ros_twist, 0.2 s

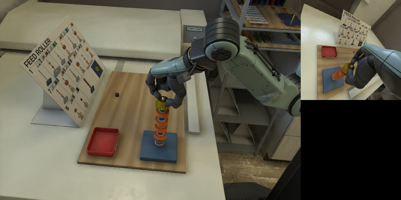R 575 0 219, 1 0 -100, 65 -76 0, 11, tips 22 34 129, 23 76 131, 8 53 76, -13 51 68. Base. Camera 660 532 663, -7 -77 -64, -100 6 3

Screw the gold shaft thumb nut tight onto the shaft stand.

twist: {linear: {x: 0.000, y: 0.002, z: 0.000}, angular: {x: 0.03, y: -0.01, z: -0.50}}
gripper: {position: 0.000}
thumb: {thumb_x: 0.000, thumb_y: 0.000, thumb_z: 0.000}
index: {index_x: 0.000, index_y: 0.000, index_z: 0.000}
middle: {middle_x: 0.000, middle_y: 0.000, middle_z: 0.000}
ring: {ring_x: -0.005, ring_y: 0.004, ring_z: -0.003}
cmd_vel: {linear: {x: 0.000, y: 0.000}, angular: {z: 0.00}}
